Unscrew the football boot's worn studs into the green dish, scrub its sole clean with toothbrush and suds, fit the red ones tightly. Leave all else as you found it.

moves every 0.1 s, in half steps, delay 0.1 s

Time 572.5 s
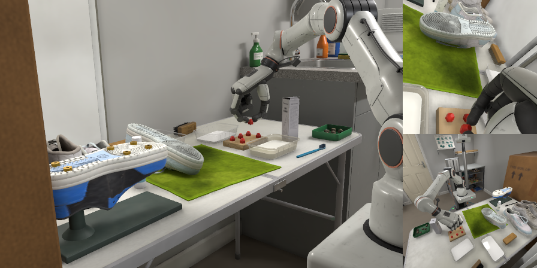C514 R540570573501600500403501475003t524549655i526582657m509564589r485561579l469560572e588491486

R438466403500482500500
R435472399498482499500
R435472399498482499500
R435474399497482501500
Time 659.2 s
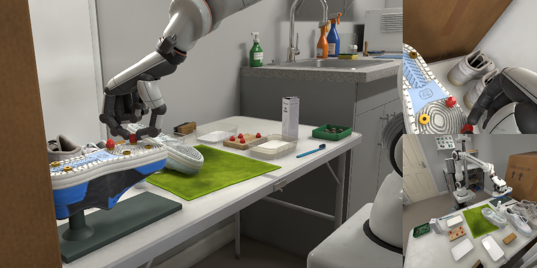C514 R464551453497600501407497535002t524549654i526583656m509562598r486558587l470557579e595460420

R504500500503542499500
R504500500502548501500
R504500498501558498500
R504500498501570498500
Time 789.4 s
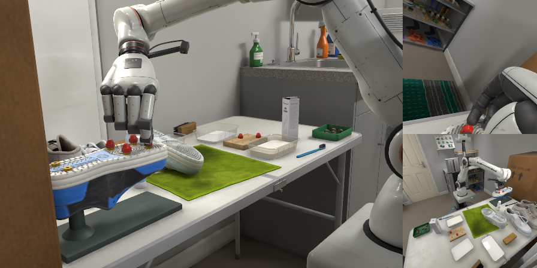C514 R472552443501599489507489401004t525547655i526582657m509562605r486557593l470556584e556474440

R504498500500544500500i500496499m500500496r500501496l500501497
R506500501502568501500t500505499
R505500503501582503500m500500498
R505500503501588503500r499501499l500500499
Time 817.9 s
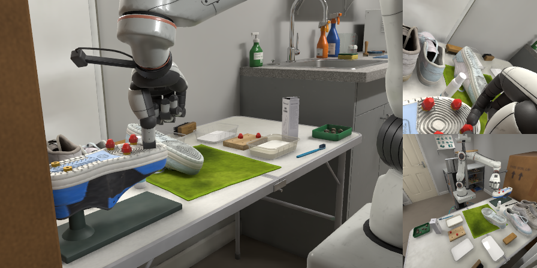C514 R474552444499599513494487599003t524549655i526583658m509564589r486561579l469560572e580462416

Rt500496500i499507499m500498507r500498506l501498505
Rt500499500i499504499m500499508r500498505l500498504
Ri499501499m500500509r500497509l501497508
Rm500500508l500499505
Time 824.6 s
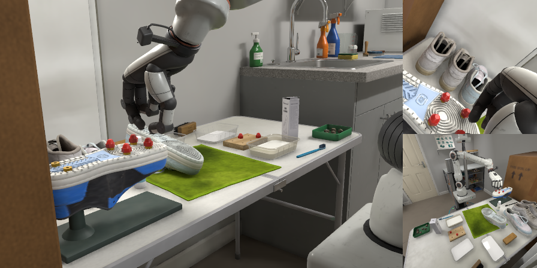C514 R473545444495600506422492562009t524545654i525589656m509562605r486557593l470555584e607460419

R502496504498454503500
R501498503499460502500
R501498503497464501500
R501498503497464501500
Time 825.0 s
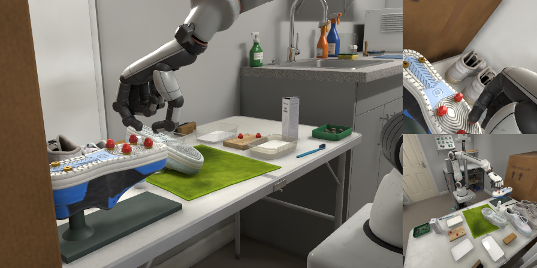C514 R473545444494600504405493532009t524545654i525589656m509562605r486557593l470555584e609461417

R501498503497464501500
R501500503498464499500
R499500502498462499500
R499500502498460499500
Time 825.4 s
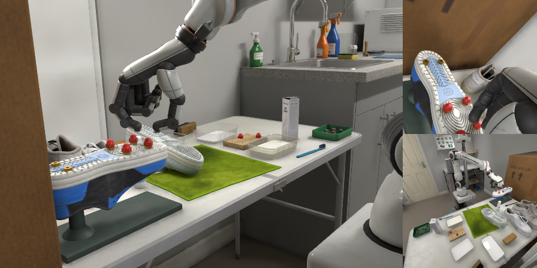C514 R473545444494600502400494505009t524545654i525589656m509562605r486557593l470555584e606460417

R499498502498456499500
R499498502498450499500
R499500502498444499500
R499500502498436496500
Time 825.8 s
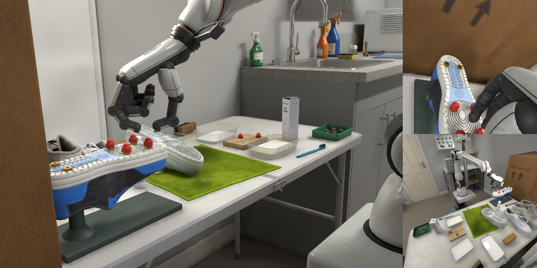C514 R472545444495600501403495475009t524545654i525589656m509562605r486557593l470555584e600460419

R500506500498436496500
R500518500498444496500
R500526500499462497500
R502530501
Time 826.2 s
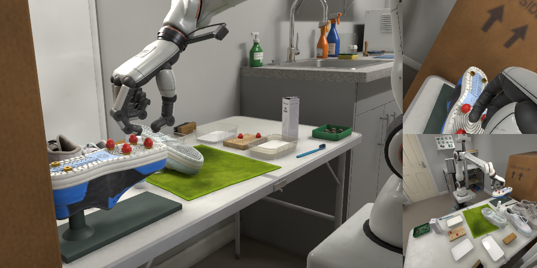C514 R472547444497600499424497435009t524545654i525589656m509562605r486557593l470555584e586461426

R502522501498496499500
R502510501
hold
Ri500500501
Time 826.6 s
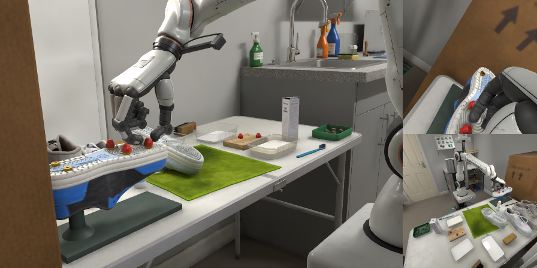C514 R472551444497600498430497429008t524545654i525588656m509562605r486557593l470555584e582462428

hold
Rt500505500i500496501
R504504500i500495500
Rt500504500i501495500
Rt500503500i501494500
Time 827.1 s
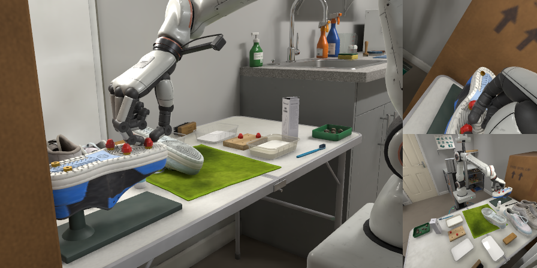C514 R472552444497600498430497429003t524549654i525585657m509562605r486557593l470555584e582462428

Rt500497500
Rt500502499i500496498
Rm500500498r499500498l500500498
Rt501505499i501495498
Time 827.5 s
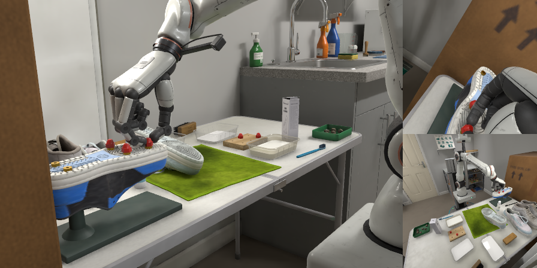C514 R472552444498600499430497429001t524549654i526581657m509562605r486557593l470555584e582462428

Ri501495498m500500497r500500497l500501498
hold
R503500502500506500500t501505498i501494497m500500498l501500498
R503500502500518500500r500501498
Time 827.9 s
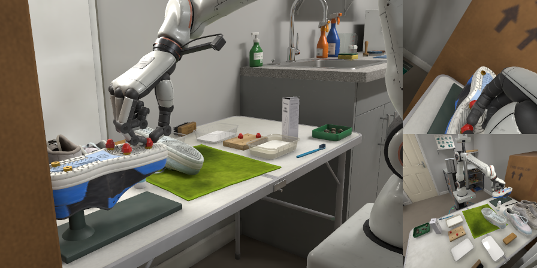C514 R472552444498600499429497429001t524550655i526582657m509562602r486557590l470556582e583462427

R503500502500530500500
R503500502500536500500t501506497i501492496m500500498
R503500502502536501500
R503500502501536503500t503508497i502491496r500500499l500501499
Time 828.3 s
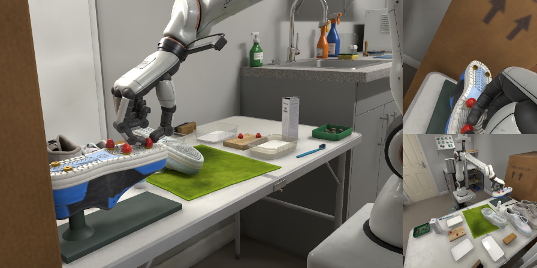C514 R472552444498600499415498447001t523549654i526582657m509562600r486558589l470556581e589461424

R503498502501528503500
Rt504510496i501490495m500500499r500500499
R503500502
Rt505511495i502489494m500500499r499500499l500500499
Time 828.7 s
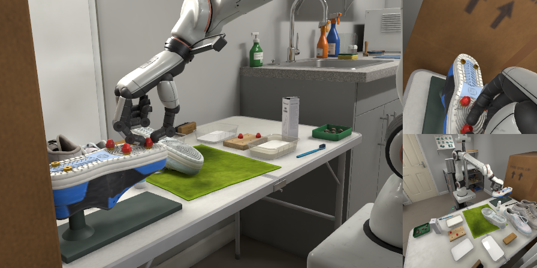C514 R472552444497600499408497460001t522549655i526582657m509562598r486558588l470557580e593460422

hold
Rt503507497i501494497r500500499
Rt500501500i500499500r501500501l500500501
Rt499499500i499501500
Rt500498500i500502500
Rt500497500i499503500
Rt500496500i499503500
Rt501497500i499506500m500500503r500500502l501499501
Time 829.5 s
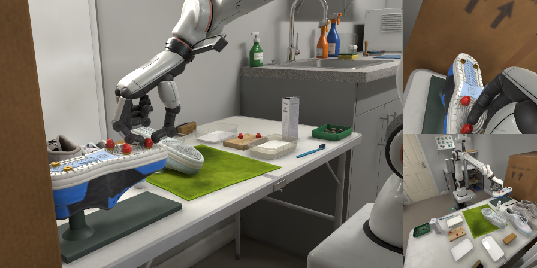C514 R472552445497600499408497460004t522547655i526584657m509562598r487558588l469557580e593460422

Rt502499500r499500503l501500502
Ri500502500m500500503r499500503l500500502
Rm499500503r499500503l500500503
Rm499500503
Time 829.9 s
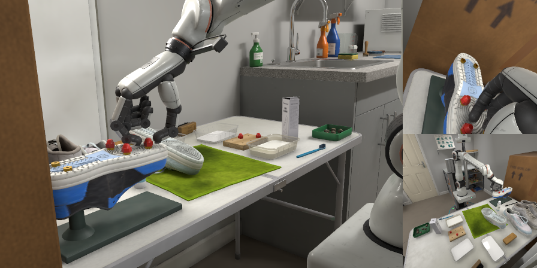C514 R472552445497600499408497460009t524545655i525589657m509562602r486558592l469556583e593460422

Rm500500503r500499502
R502492501l501499501
R502482501t501500500m500500502
R503470499
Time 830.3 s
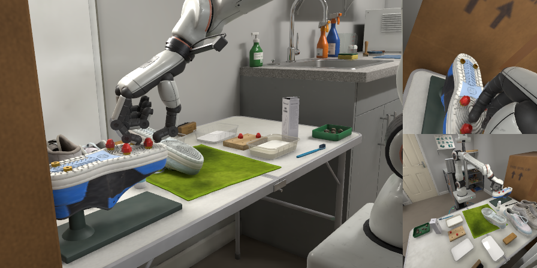C514 R472551445497600499408497460009t524545655i525589657m509561604r486557594l470556584e593460422

R501464498
R500466500m500501500
R502482501
hold
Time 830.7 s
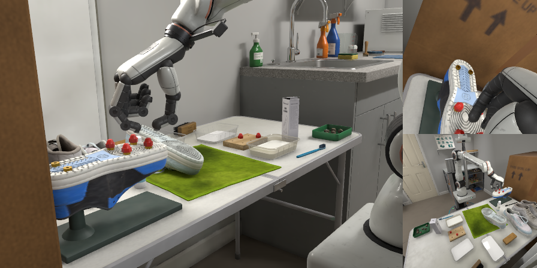C514 R472544445496600500408497460009t525545655i525589657m509562605r486557594l470555585e595460421

hold
R503470502500502500500
R505446510500506500500
R523456547500526500500
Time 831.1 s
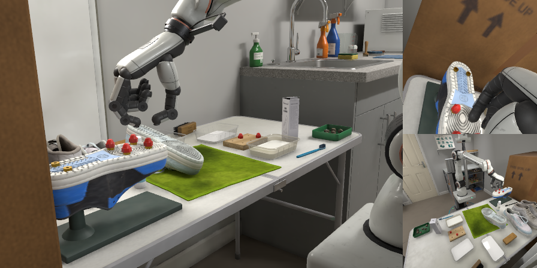C514 R472540445496600500408497462009t525545655i525589657m509562605r486557594l470555585e595460421

R540488584499548497500
R551508604501558498500
R552518610501562498500
R553524612503564499500
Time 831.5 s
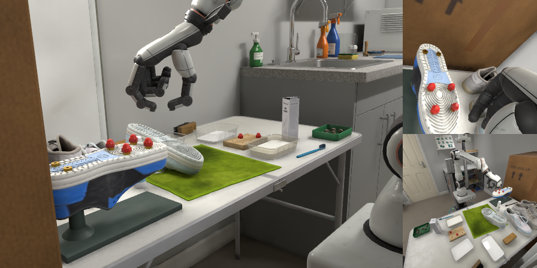C514 R481538463497600500400497496009t525545655i525589657m509562605r486557594l470555585e602460417

R553524612503564499500
R554524611504562498500
R555524614504564498500
R551524611504564498500
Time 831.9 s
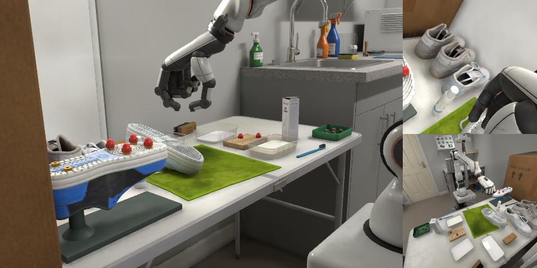C514 R492543487497600500409498542009t525545655i525589657m509562605r486557594l470555585e606460414

R553524612504564498500
R551522611504562498500
R553522612505562496500
R553524612505564496500
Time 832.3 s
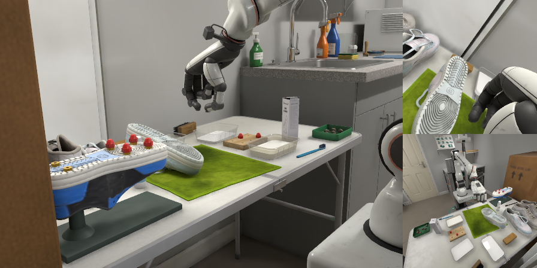C514 R505549514498600500443499582009t525545655i525589657m509562605r486557594l470555585e600460418

R553524612504564498500
R553524612504562498500
R551524611502562497500
R551524611502564497500
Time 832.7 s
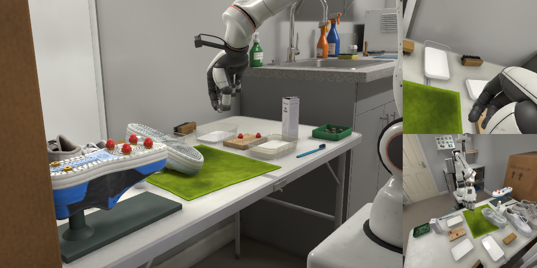C514 R516554538499600500487500599009t525545655i525589657m509562605r486557594l470555585e590461430

R551524611503564495500
R551524611505564496500
R553526612504564498500
R555526614501564498500
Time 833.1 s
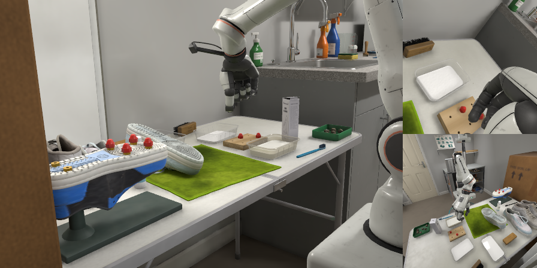C514 R528559562499600500535500594009t525545655i525589657m509562605r486557594l470555585e579467448

R552528607501560498500
R538540580502544497500
R522550544502526497500
R511550521504514498500
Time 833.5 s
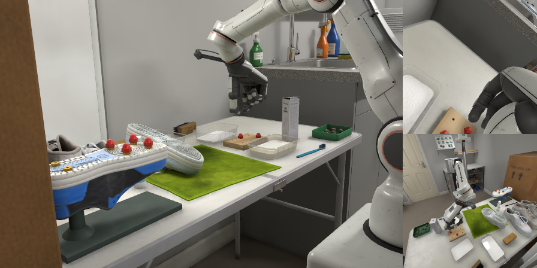C514 R536567580500600499564500577009t525545655i525589657m509562605r486557594l470555585e571478465

R504542505503504499500
R501526498
hold
hold
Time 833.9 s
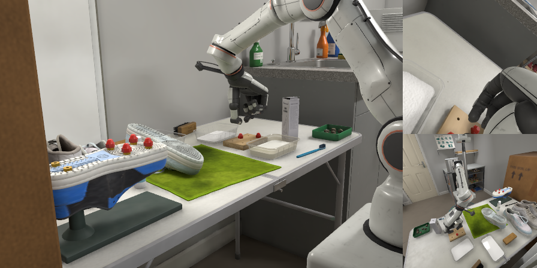C514 R536573581500600500565500576009t525545655i525589657m509562605r486557594l470555585e570480467

hold
hold
R499498497
hold
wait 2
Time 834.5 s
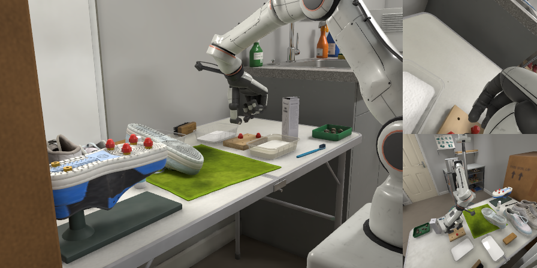C514 R536573580500600501565499576009t525545655i525589657m509562605r486557594l470555585e570480467

R497518501
R493536503
R493546503
R497540501
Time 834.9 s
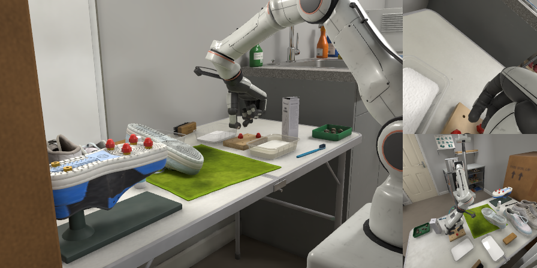C514 R535579581500600500565500576009t525545655i525589657m509562605r486557594l470555585e569481468

R498532499
R500526500
R501512498
R501502498
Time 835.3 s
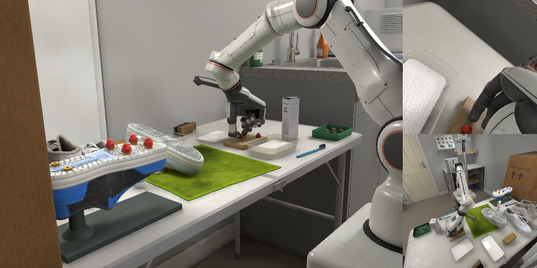C514 R535586581500600500565500576009t525545655i525589657m509562605r486557594l470555585e567484471

hold
hold
Rt500503500i500496500
Rt500505500i501494500
Ri501494500
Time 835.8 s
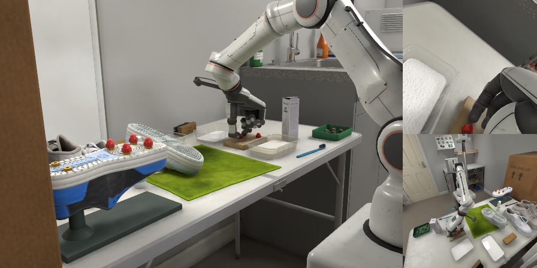C514 R535586581500600501565499576005t525548655i525586657m509562605r486557594l470555585e567484470

Rt500503500i501494500
Rt499502500i500494500
Rt500499499i500498499
Rt500501498i500497497m500500499r500501498l500500499
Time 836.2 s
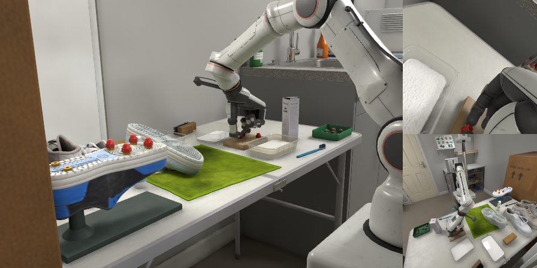C514 R535585581500600501565499576001t524549655i526581658m509562605r486557594l470555585e568484470

Rt501504497i501496496m500499495r500500496l501500496
Rt501506497r500500496l501501496
R501496498t501507497i501495498m500500495r500500496l501501496
R501494498m500500495r500500496l501501496
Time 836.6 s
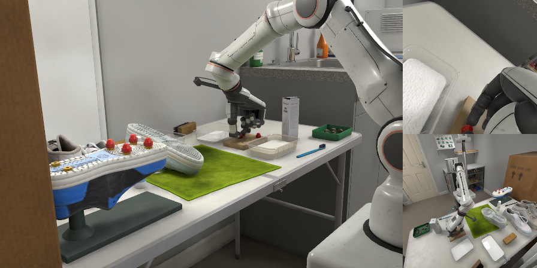C514 R535586581500600501565499576001t524549654i526581656m509561600r486557589l470556580e568484470

R501490498r500501496
R500484500t501506498m500500496r500501496l500501497
R500478500m500500496r500501496l500501497
R501472498
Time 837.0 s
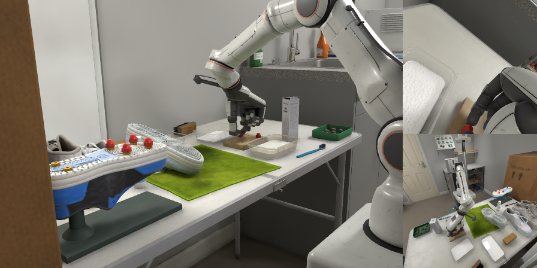C514 R535583581500600501565499576001t524549654i526581657m509562594r486558584l470557576e568483470

R501468498m500501496r500501497l500501497
R501468498
R501480498m500502498r499502498l500501498
hold
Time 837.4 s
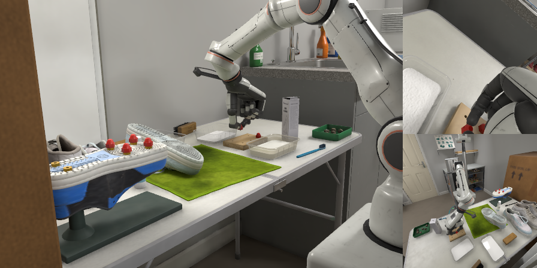C514 R535577581500600501565499576002t524549655i526581657m509563590r486559581l469558573e569482469

hold
R482482468500478500500m500501499r500502499
R463466435500454500500
R449454412502440501500
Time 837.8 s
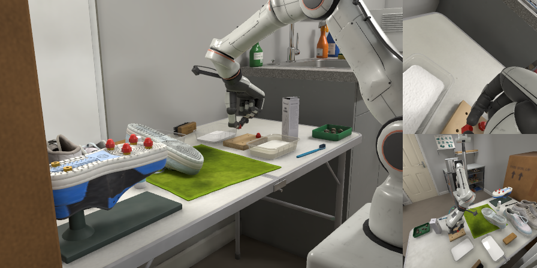C514 R532575577500600500556500583002t524549655i526581657m509564589r486561580l469559572e570479466

R444454404500434500500
R442452400500432500500
R440450399499430502500
R442452400497430501500
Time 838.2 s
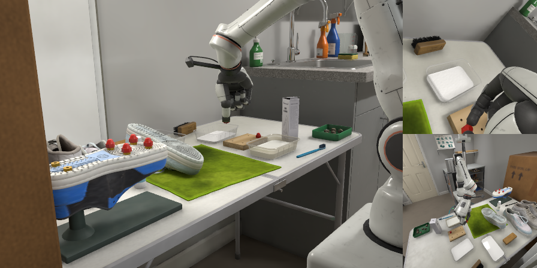C514 R518564554501600502504498600002t524549655i526581657m509565589r486561580l469559572e581465443

R443452402497430501500
R445454407496434502500
R447456411496438502500
R449462415496440502500
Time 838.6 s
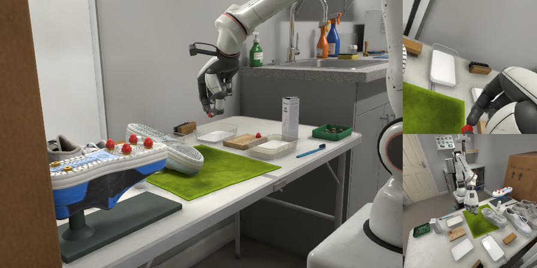C514 R507556536502600502461499592002t524549655i526581657m509565589r486561580l469559572e588462433

R450466417496442502500
R448468416496440502500
R448468414496440502500
R446470408496438502500
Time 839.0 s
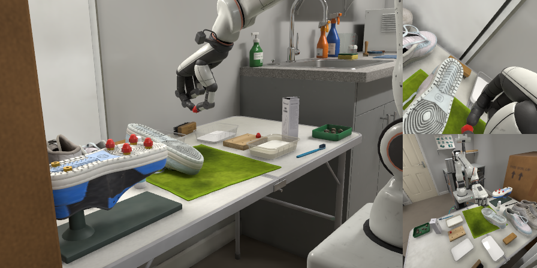C514 R496549518502600502425500566002t524549655i526581657m509565589r486561580l469559572e592461427

R444472404496434502500
R440476399496430502500
R436480397494430501500
R436482395494430501500
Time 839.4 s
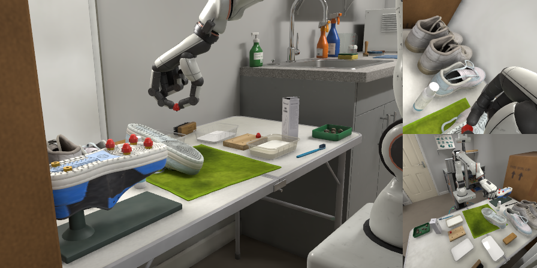C514 R481543495502600503401501516002t524549655i526581657m509565589r486561580l469559572e591461426

R436486395494428501500
R435490392494428501500
R435496392494428501500
R435500392494428501500
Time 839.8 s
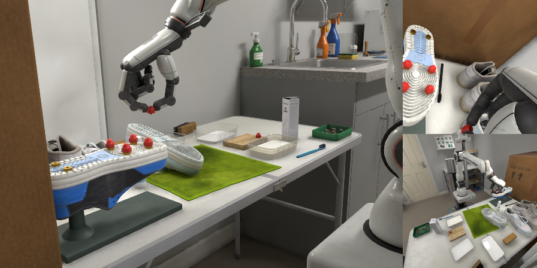C514 R469541475501600503405502470002t524549655i526581657m509565589r486561580l469559572e584462430

R437502393494428501500
R437504396494432501500
R436506395496432500500
R435508392496430500500
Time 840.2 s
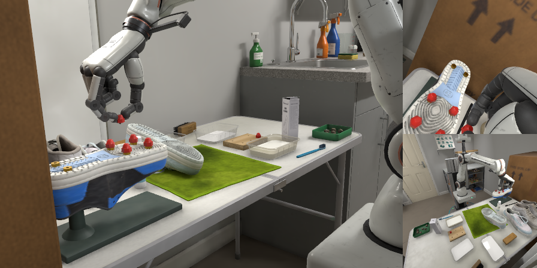C514 R452542449500600503438502422002t524549655i526581657m509565589r486561580l469559572e563470435

R439508394496430500500
R446508405496438500500
R451506416497446501500
R458506427497454501500
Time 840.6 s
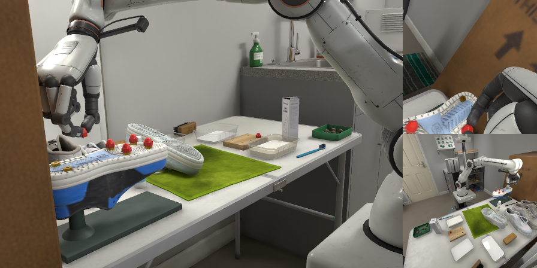C514 R441544431500600502476502403002t524549655i526581657m509565589r486561580l469559572e546480435

R465504439498460499500
R471504452498468499500
R485502472498482499500
hold
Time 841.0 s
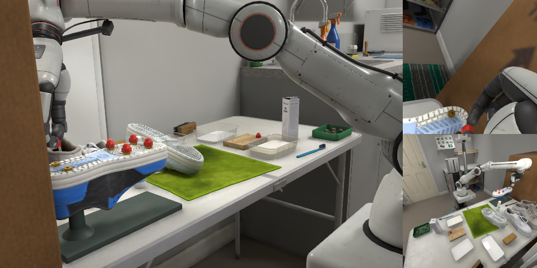C514 R433545418500600502505502400002t524549655i526581657m509565589r486561580l469559572e526500432

hold
hold
R503498499
hold
hold
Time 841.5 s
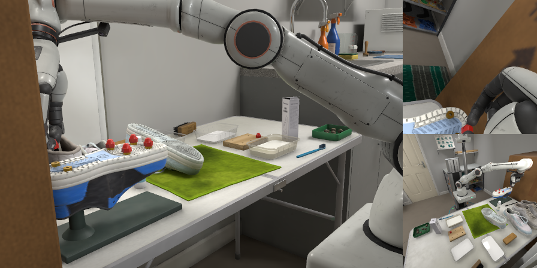C514 R433545418500600501505501400002t524549655i526581657m509565589r486561580l469559572e526501432

R504496500t502507497
hold
hold
hold
R502518504
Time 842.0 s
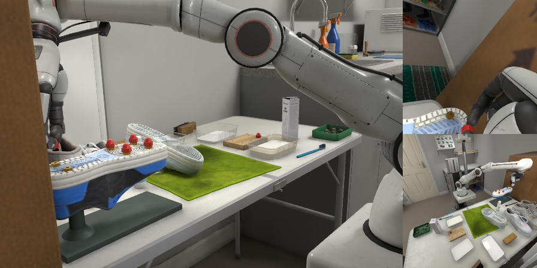C514 R433545418500600501505501400002t525549655i526581657m509565589r486561580l469559572e526500432

R501536506
R502532504
R502518501499504502500
R503506499499522502500
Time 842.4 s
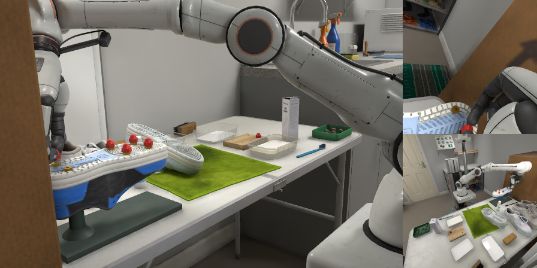C514 R433550419500600501504501400002t525549655i526581657m509565589r486561580l469559572e527499433

R503502502500542500500
R503502502502560501500
R502502504501570503500
R502502504501576503500
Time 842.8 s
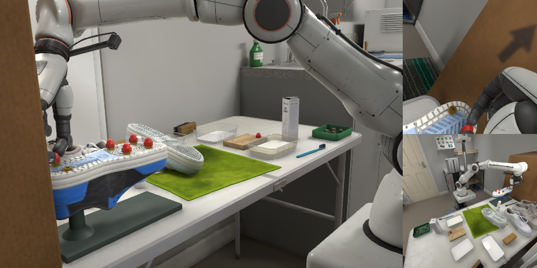C514 R433551419501600501476501403003t525549654i526581657m509565589r486561580l469559572e536487432

R504502505501578503500
R505502503501576503500
R505502503502570504500
R505502503502564504500
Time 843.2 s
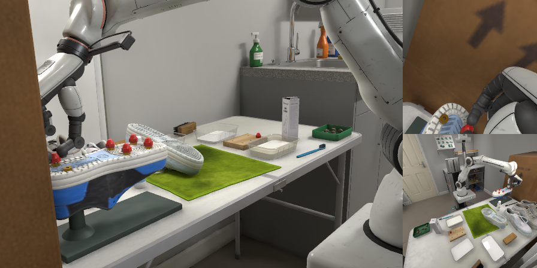C514 R433551420502600500423501436003t525549654i526582656m509565589r486561580l469559572e557471426

R503502502502558504500
R503502502501554503500
R503502502502550501500
R503502502502546501500
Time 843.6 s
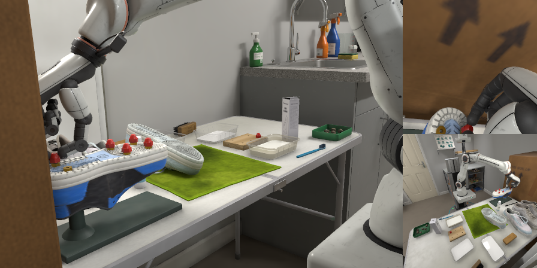C514 R433551420500600499403500474002t525549654i526582657m509565589r486561580l469559572e565467422

R503502502503544502500
R503502502503544499500
R503502502503544499500
R503502502503544499500
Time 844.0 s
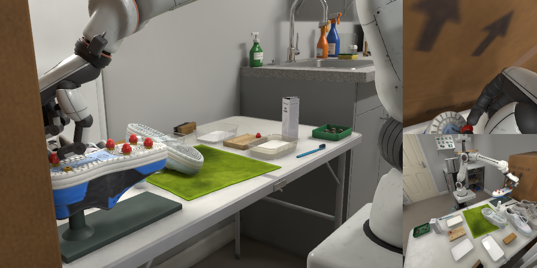C514 R434551420500600500400500504002t525549654i526581657m509565589r486561580l469559572e568466420

R504502500503546499500
R504502500503548499500
R503502502502546501500
R503498502502530501500
